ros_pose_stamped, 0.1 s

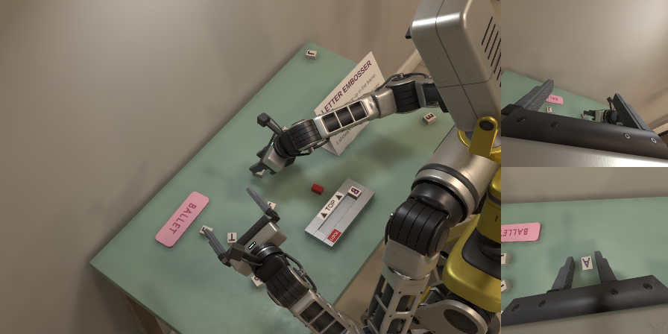R 544 111 56, 61 16 -78, 26 -97 0, 38. L 380 380 300, 93 -35 -11, -28 -87 41, 110. Base. Camera -185 870 1445, 42 -42 -80, -79 -61 -9
right_pose: {position: {x: 0.5441, y: 0.1109, z: 0.0561}, orientation: {x: -0.935, y: -0.123, z: -0.331, w: 0.042}}
right_gripper: {position: 0.0380}
left_pose: {position: {x: 0.3804, y: 0.3801, z: 0.3003}, orientation: {x: 0.745, y: 0.024, z: 0.616, w: 0.256}}
left_gripper: {position: 0.1100}
base: {forward: 0.0000, left: 0.0000, turn_left: 0.000}

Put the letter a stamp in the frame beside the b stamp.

right_pose: {position: {x: 0.5451, y: 0.1112, z: 0.0541}, orientation: {x: -0.935, y: -0.123, z: -0.331, w: 0.042}}
left_pose: {position: {x: 0.3803, y: 0.3800, z: 0.3004}, orientation: {x: 0.744, y: 0.024, z: 0.616, w: 0.256}}
